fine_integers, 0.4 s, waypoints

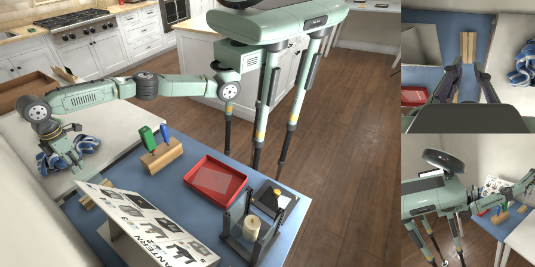R 908 50 961, -1 0 -100, 42 -91 0, 26. Base. Camera 714 711 1505, -32 -68 -66, -87 48 -7
90811,4985,96144,30664,6798,-117,2599,0,0,0

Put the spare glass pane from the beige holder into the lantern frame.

90823,5025,90059,30720,6659,22,2661,-18,2,-1
